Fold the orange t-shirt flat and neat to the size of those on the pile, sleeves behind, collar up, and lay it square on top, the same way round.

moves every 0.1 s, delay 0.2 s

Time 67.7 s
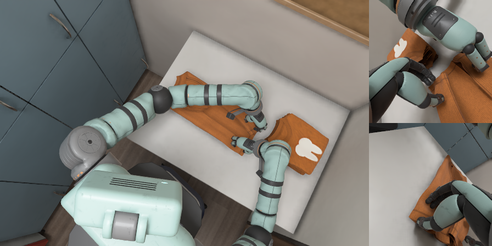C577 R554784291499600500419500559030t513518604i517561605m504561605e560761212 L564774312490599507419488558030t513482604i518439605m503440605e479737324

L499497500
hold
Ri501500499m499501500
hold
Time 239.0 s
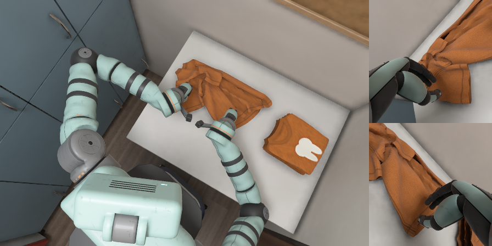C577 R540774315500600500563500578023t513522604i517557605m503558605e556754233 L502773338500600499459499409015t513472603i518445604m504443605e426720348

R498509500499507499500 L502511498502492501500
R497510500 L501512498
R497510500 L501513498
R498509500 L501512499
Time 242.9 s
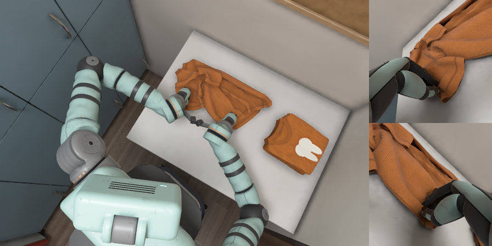C577 R541785316497600503570500572000t514535602i518547604m504547603e557755231 L502785338505600497470499405000t513466605i518456606m504455605e425727346

R498502499 L501503500t500496499i500501500m500501500
Lt501483494i498507497m500504497
Rt503526486m500491496 Lt503469486i497517492m501510494
Lt505462480i497522488m501513493
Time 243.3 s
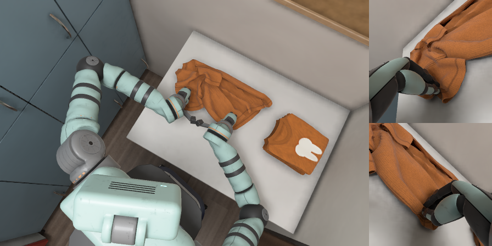C577 R541785316497600503570500571000t514535602i518546604m504547604e557756231 L502785338505600497470499405000t513466606i519458605m503457606e425727346

Ri498481491 Lt505463480
Li497521488
hold
Lm501514493
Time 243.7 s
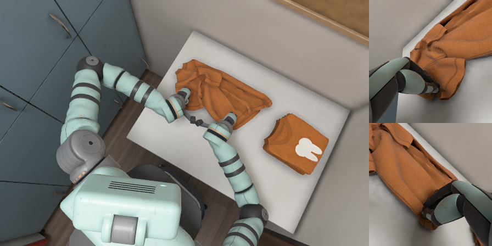C577 R541785316497600503570500571000t514535602i518546604m503547604e557756231 L502785338505600497470499405000t512463605i518461605m504456606e425727346

Lt506464480e510514495
Rm501491496 L501503500e505533486
Le501547476
L501503500e502553469
Rt503527485 Le506553463
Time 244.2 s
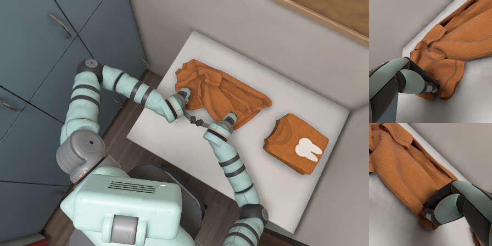C577 R541785316497600503570500571000t514535603i518546605m503546604e557756231 L503785338505600497469499405000t511462605i518461604m502456606e422737341

R497503500 Le509553458
Ri498481490 L501502500504496506500e514550454
Le518546450
Le522542448
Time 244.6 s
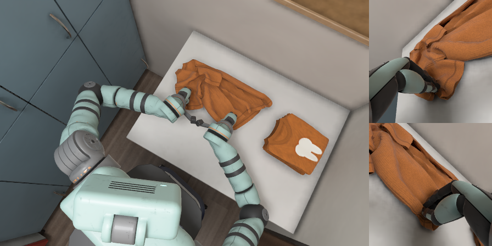C577 R541785316497600503570500572000t514535603i518546605m504546604e557755230 L503785338505600497469498405000t511461605i518461604m502456606e420756325

Le525536447
R498502500 L500501500e526528452
R498500499 L499498499504497506500e520515470
R499497497497501495500 L498494497
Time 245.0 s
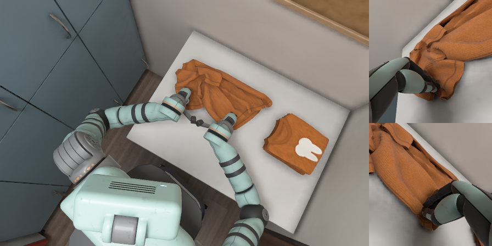C577 R541785316496600503570500572000t514535603i518546605m504546604e557755230 L503785338505600497470498405000t511461605i518461604m502456606e425770306

R500494496498500495500 L498489496504499504500
R500492494498500496500 L497486496504500503500m503515492
R501490493499498497500 L497484496503500502500
R503488493500497497500 L496483496503501502500
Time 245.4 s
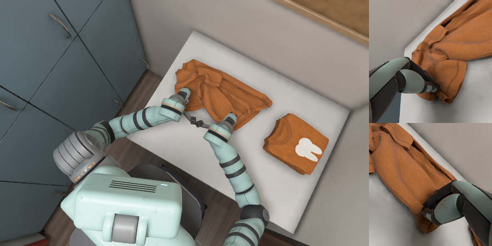C577 R541784315499600502569499573000t514535603i519546605m504547604e557756230 L501782337503600499469500405000t511461605i518461604m502456606e428772302

R505487493500497497500 L496481496503502501500
R505487493501496498500 L497480497502503500500
R505487493502495499500 L497479497502504499500e505500503
R506487493502495498500 L496478497503505499500
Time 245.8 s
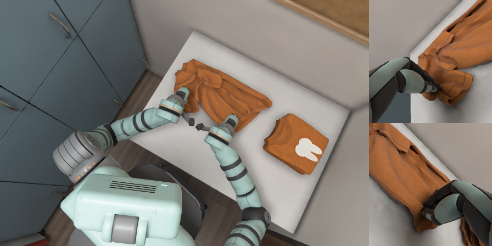C577 R543779312502600503565497576000t514535603i519546605m504547604e560755228 L500774336502600503467503406000t511461605i518461604m502456606e431772300

R507486492502495498500 L496478498503505499500
R507486492502496498500m500490495 L496478498503504499500
R507487492503496498500e514493491 L496478498504504500500
R507488492503495498500 L497479498503505500500
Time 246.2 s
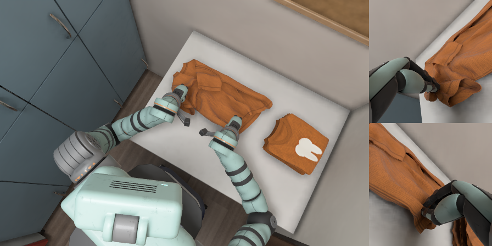C577 R546773309504600506559493580000t514535603i519546605m504547604e564754224 L499765335504600506460507409000t511461605i518461604m502456606e434772300

R508488493502495498500i498480490 L497480499503505499500
R507488494502496498500 L496480499503504499500e508498503
R507489494502496498500 L497481499503503499500
R506490494502496499500 L497483499502503499500
